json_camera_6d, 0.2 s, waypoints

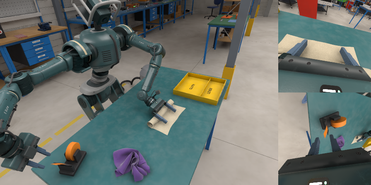R -350 247 633, 33 58 74, 19 -81 55, 34. L 182 137 1028, 78 56 -27, -57 46 -68, 110. Base. Camera 693, -5 -85 -53
{"right": {"position": [-0.350, 0.247, 0.633], "rotation": [-0.926, 0.041, 0.375, 0.189, -0.811, 0.554], "gripper": 0.034}, "left": {"position": [0.182, 0.137, 1.028], "rotation": [0.259, -0.685, -0.681, -0.569, 0.462, -0.680], "gripper": 0.110}, "base": [0.000, 0.000, 0.000]}

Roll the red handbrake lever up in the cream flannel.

{"right": {"position": [-0.349, 0.247, 0.633], "rotation": [-0.926, 0.041, 0.375, 0.189, -0.811, 0.554], "gripper": 0.034}, "left": {"position": [0.185, 0.141, 1.030], "rotation": [0.256, -0.684, -0.683, -0.571, 0.463, -0.678], "gripper": 0.110}, "base": [0.000, 0.000, 0.000]}
